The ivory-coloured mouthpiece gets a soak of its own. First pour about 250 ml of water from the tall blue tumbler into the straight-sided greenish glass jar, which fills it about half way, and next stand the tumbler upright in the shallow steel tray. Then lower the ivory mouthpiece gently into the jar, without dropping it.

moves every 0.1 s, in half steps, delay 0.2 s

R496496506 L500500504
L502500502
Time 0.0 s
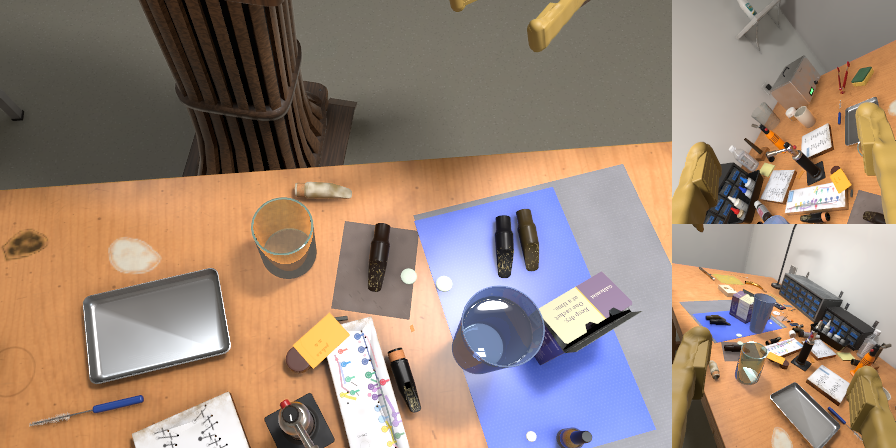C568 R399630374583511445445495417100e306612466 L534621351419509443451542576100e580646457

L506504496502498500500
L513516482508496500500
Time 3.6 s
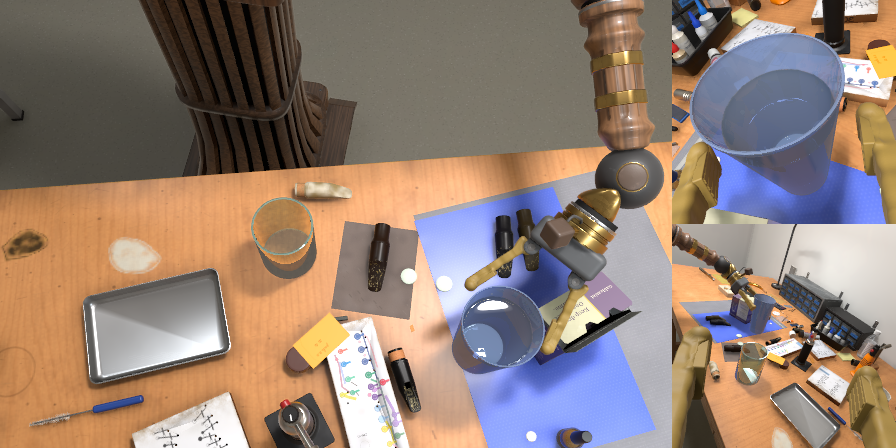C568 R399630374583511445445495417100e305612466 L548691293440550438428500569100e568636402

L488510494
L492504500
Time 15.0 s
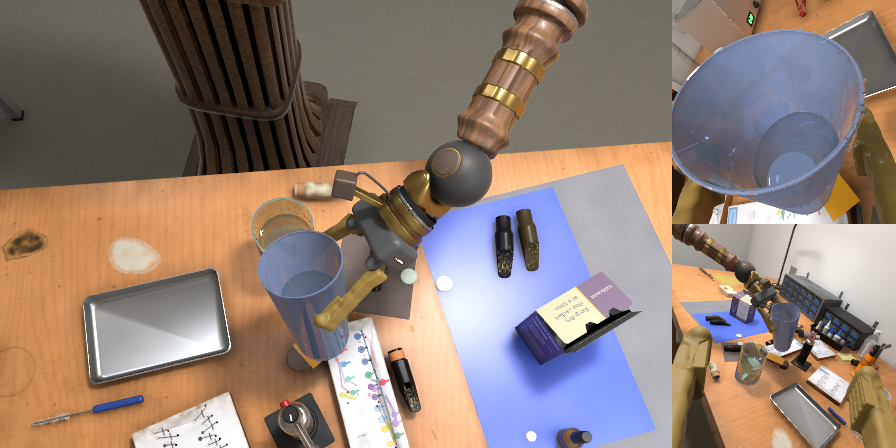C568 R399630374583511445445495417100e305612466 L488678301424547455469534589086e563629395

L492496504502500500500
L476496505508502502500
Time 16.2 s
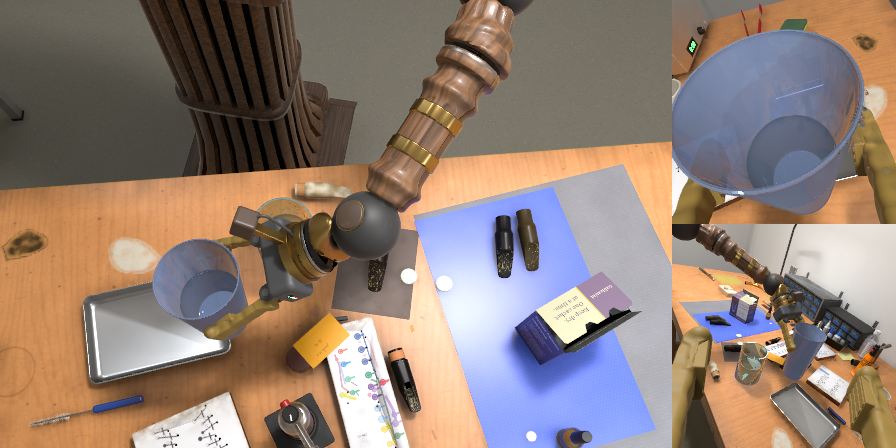C568 R399630374583511445445495417100e305612466 L455679301415550484482501598086e542627377

L402516505498512500500
L424528506498510500500
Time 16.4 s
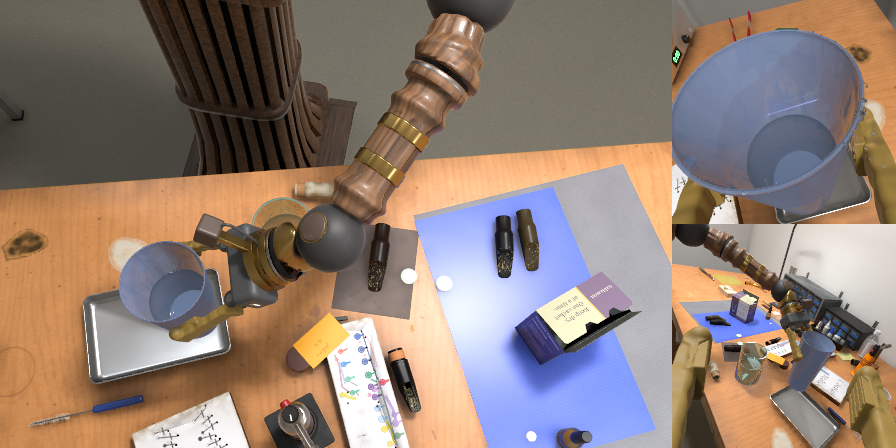C568 R399630374583511445445495417100e306612466 L445680301414551489487499599086e534628373

L450542508500506500500
L474548507
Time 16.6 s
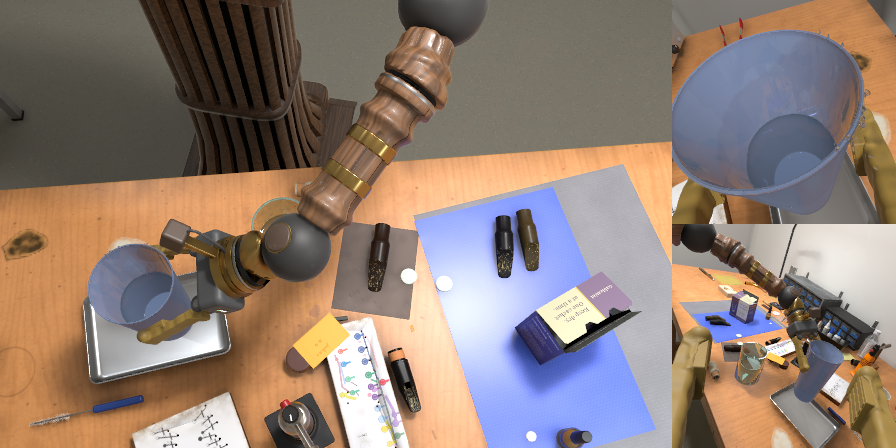C568 R399630374583511445445495417100e306612466 L437682301414550492491500600086e527629370

L490548508
L498538508
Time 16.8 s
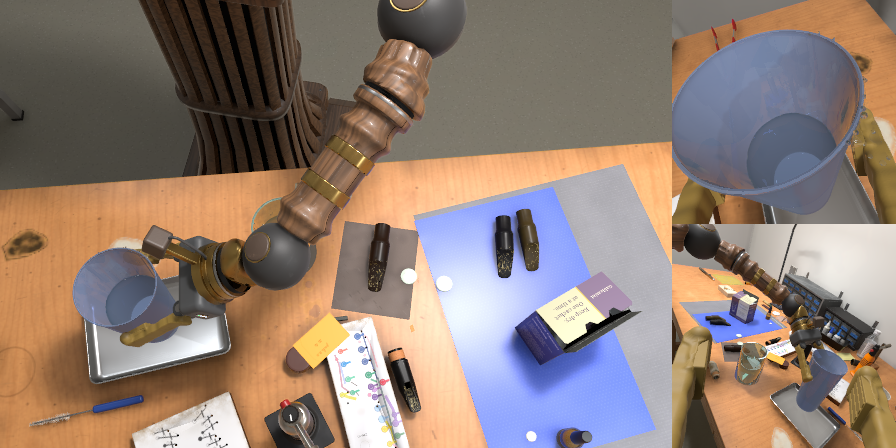C568 R399630374583511445445495417100e306612466 L432686301414550494493500600086e521632369

L502526508
L504514508
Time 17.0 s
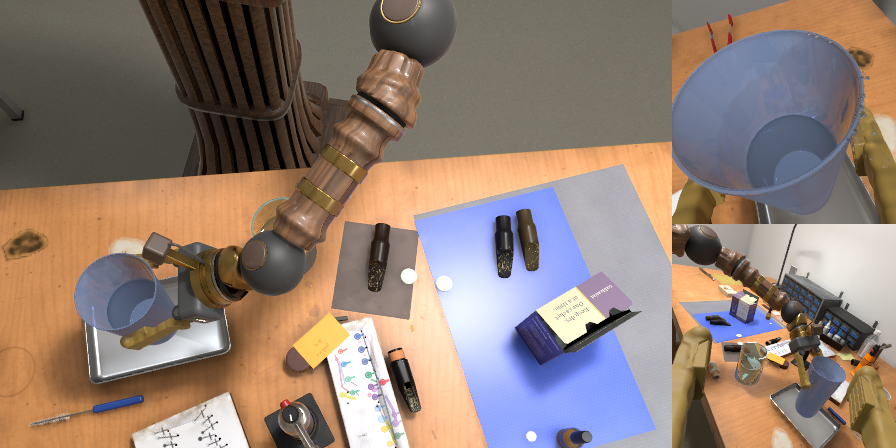C568 R399630374583511445445495417100e306612466 L431690301414550494493500600086e519635368

L504506508
hold
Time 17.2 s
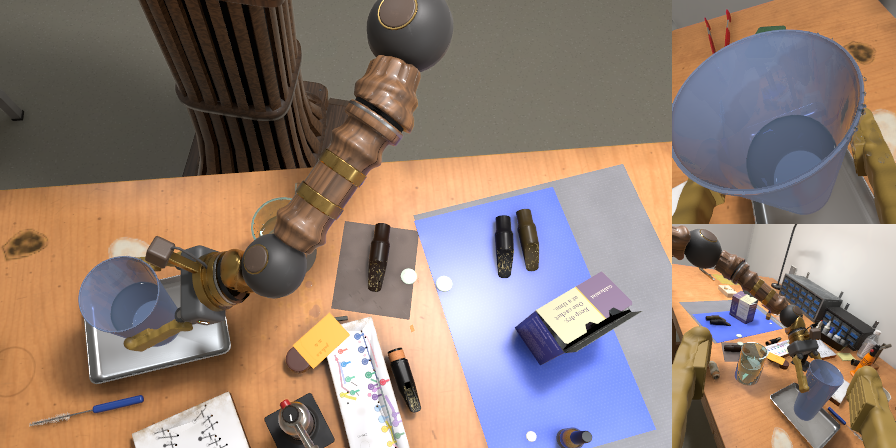C568 R399630374583511445445495417100e306612466 L431693301414550494493500600086e519637368

L502498508500502500500
hold
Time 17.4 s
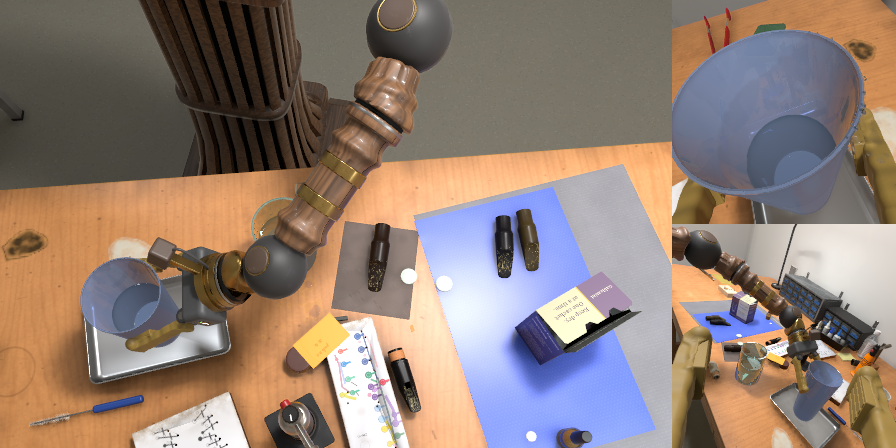C568 R399630374583511445445495417100e306612466 L432694301414550494493500600086e519638368

hold
hold
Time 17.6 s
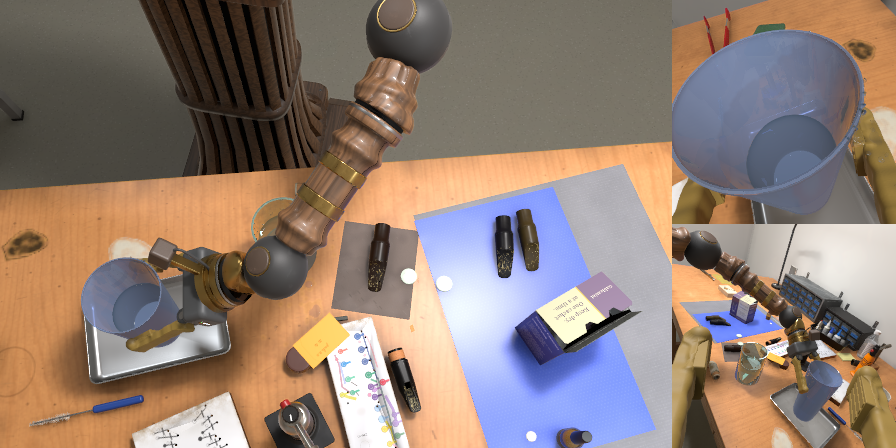C568 R399630374583511445445495417100e306612466 L432694301414550494493499600086e518638368

L500498508500500500514
hold
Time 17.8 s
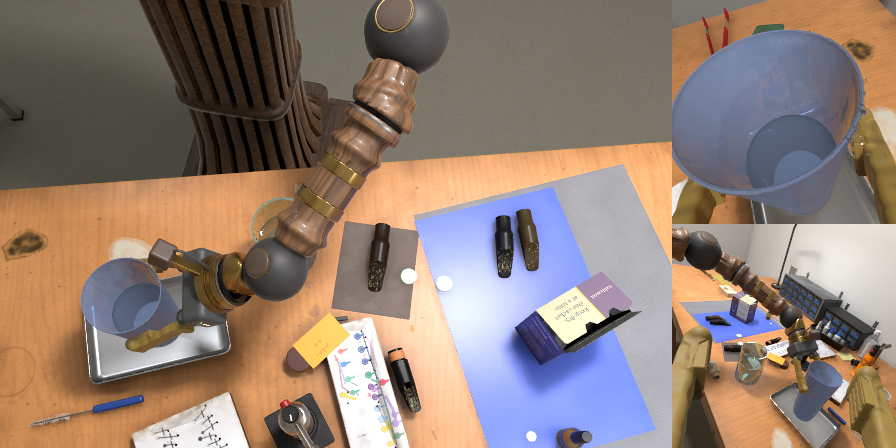C568 R399630374583511445445495417100e306612466 L432694301414550495494499600086e518638368

hold
hold
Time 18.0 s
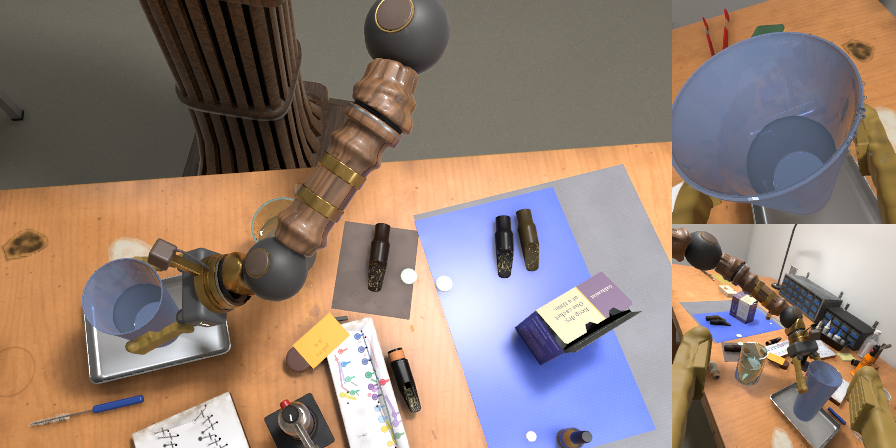C568 R399630374583511445445495417100e306612466 L432694301414550495494499600099e518638368

L504498508
L506496508
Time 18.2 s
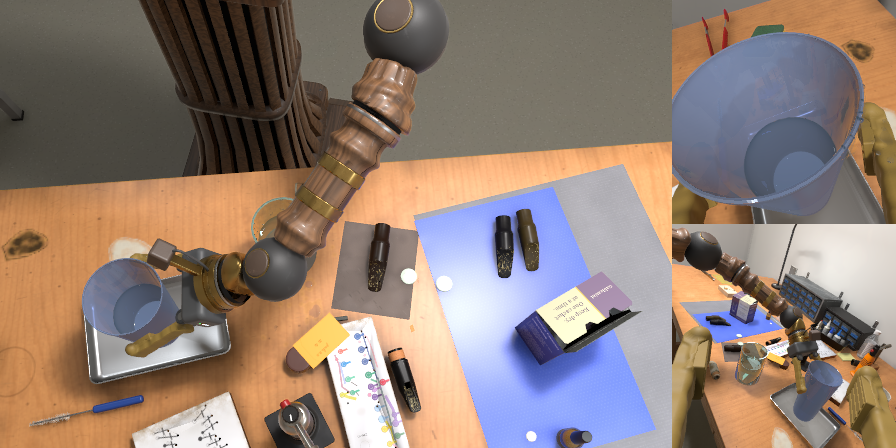C568 R399630374583511445445495417100e306612466 L431694301414550495494499600100e518638368

L512492508
L526486509
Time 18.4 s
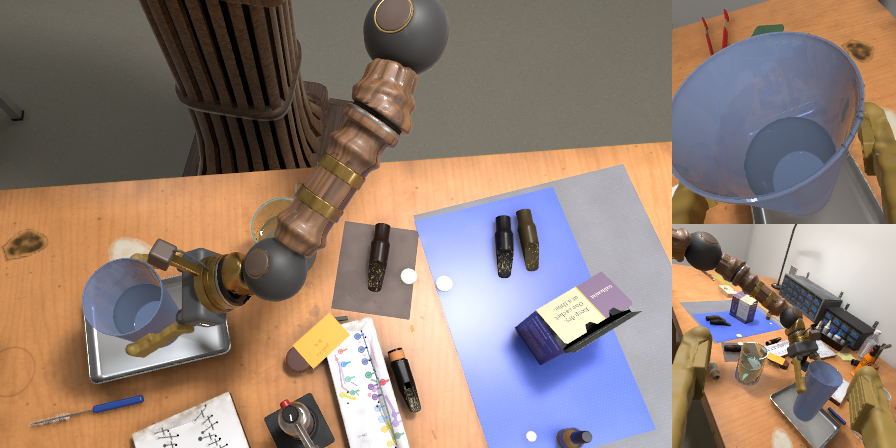C568 R399630374583511445445495417100e306612466 L432694301414550495494499600100e518638368

L540478511
L552462512
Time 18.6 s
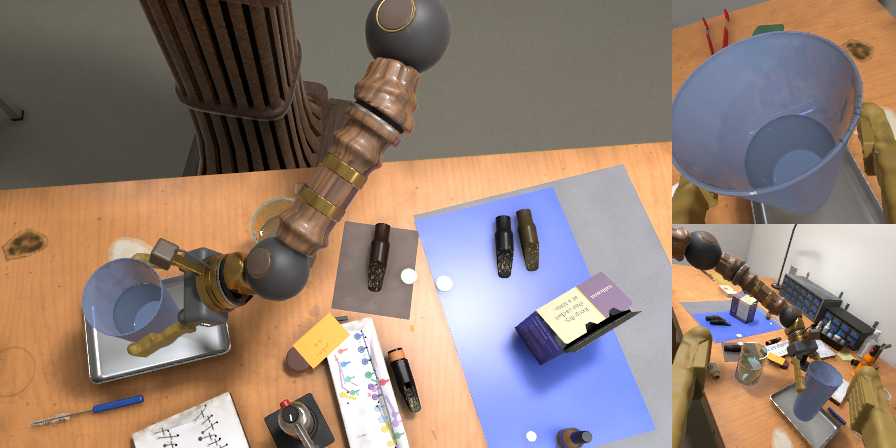C568 R399630374583511445445495417100e306612466 L432693301414550495494499600100e518638368

L558444512
L558422512e516474503
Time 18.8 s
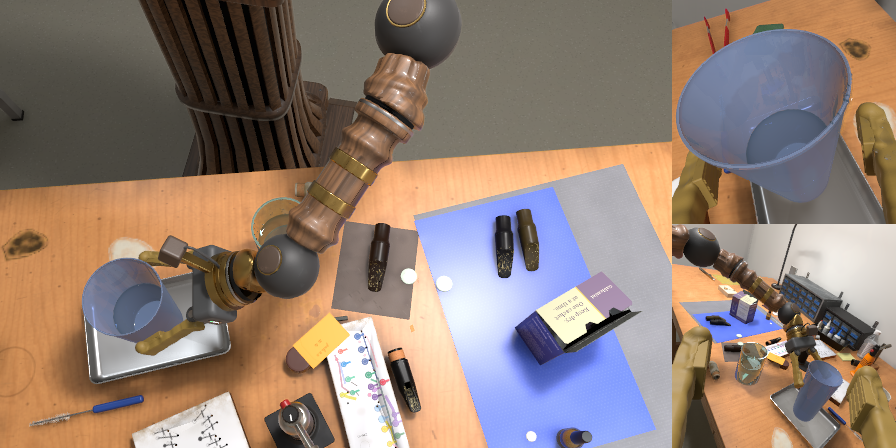C568 R399630374583511445445495417100e306612466 L436692301414550495494499600100e521637369

L558408512500500498500e516470505
L560400514500500496500
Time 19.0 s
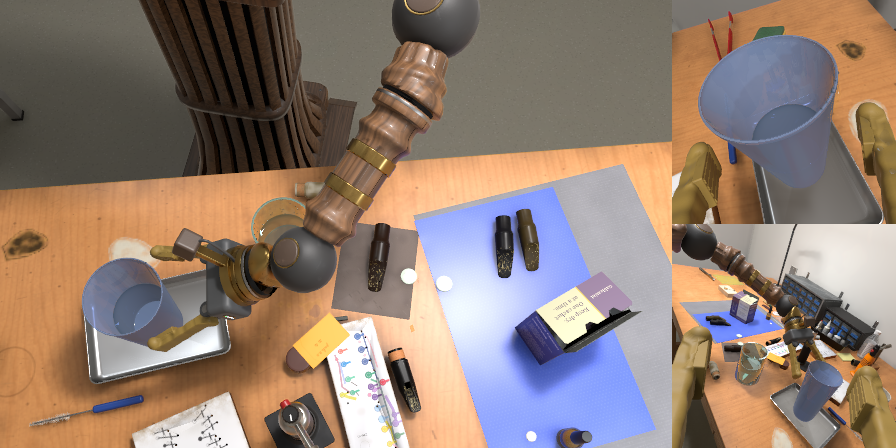C568 R399630374583511445445495417100e306612466 L441687302413550495494499600100e525634370

L567404520498502494491
L583420529498504490500
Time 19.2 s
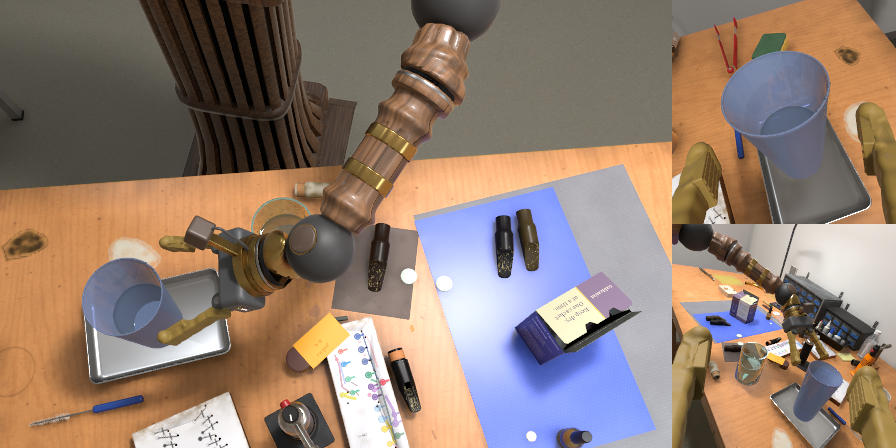C568 R399630374583511445445495417100e306612466 L446679302414550494493500600100e530630372

L597442543497506484486
L610466556499506480500
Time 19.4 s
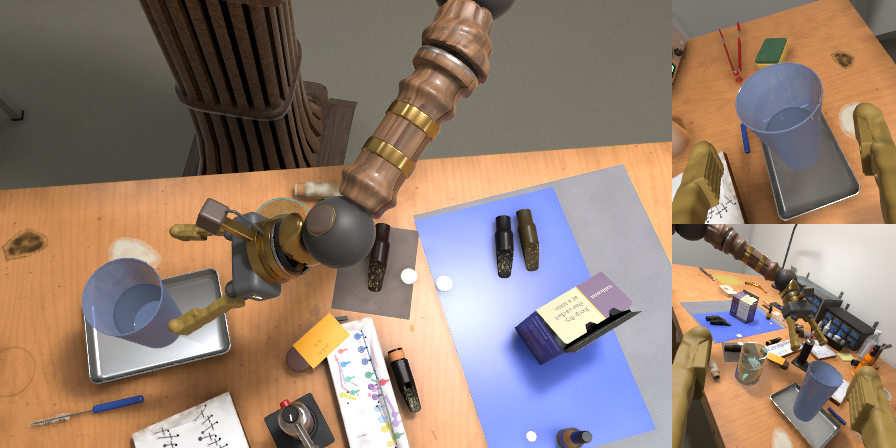C568 R399630374583511445445495417100e306612466 L452671304415552494494500600091e535624374

L614486566501506478492
L615506578503506478500e549494536
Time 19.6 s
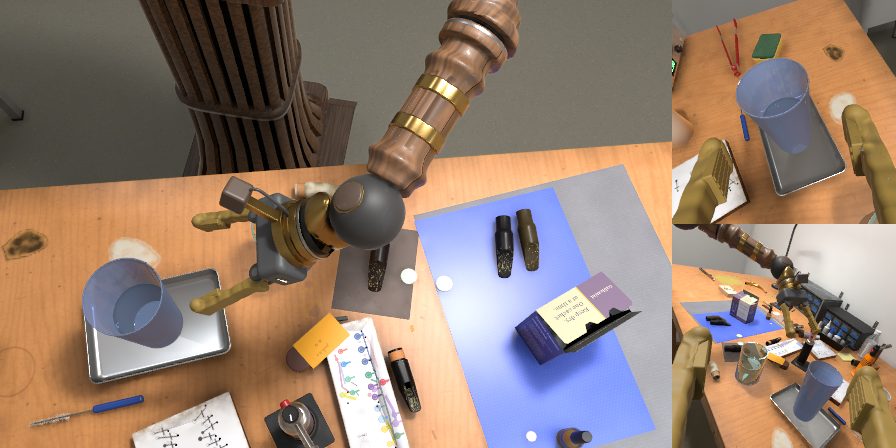C568 R399630374583511445445495417100e306612466 L460666307417555495495502600083e541620378

L611522584503508478492
L601540591503508480500
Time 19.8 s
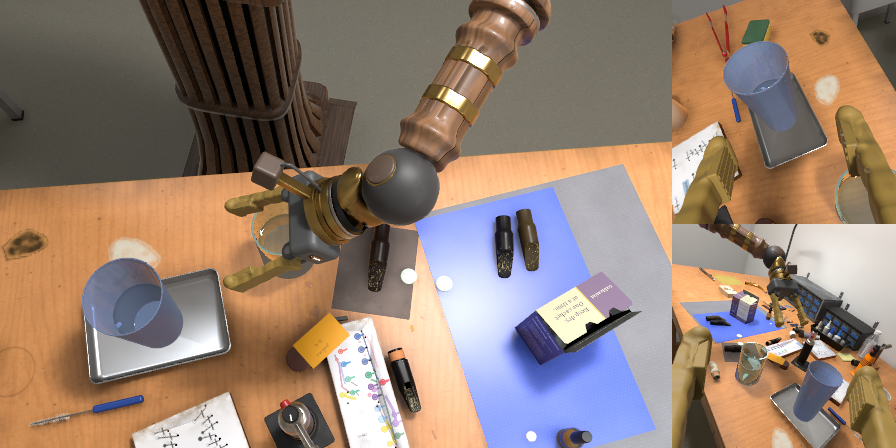C568 R399630374583511445445495417100e306612466 L470665312420561496497502600075e547616383

L591554595503508482493
R496498506 L579570595503506484500
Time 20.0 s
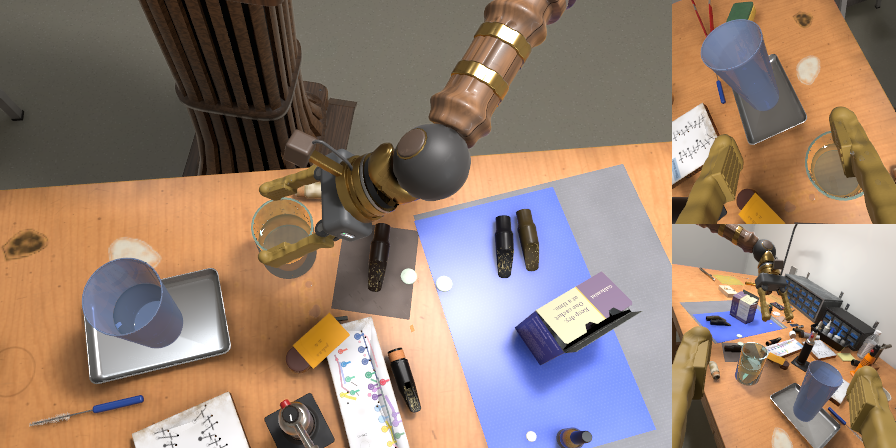C568 R399629374583511445445495417100e305612466 L479667319424565498499501600067e555616389

L569582594504506486495
L557594590504506486500
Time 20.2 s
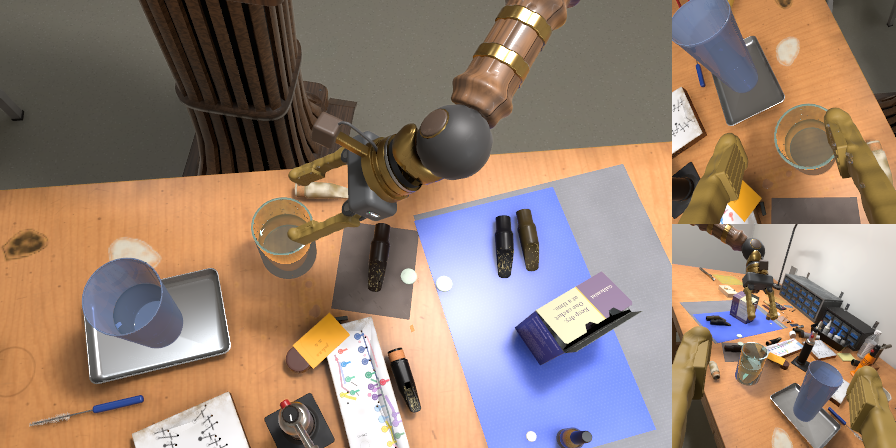C568 R399630374583511445445495417100e305612466 L487672326427569500501501600060e561616395

L547602585502504488495e519538519
L537608581500504490500
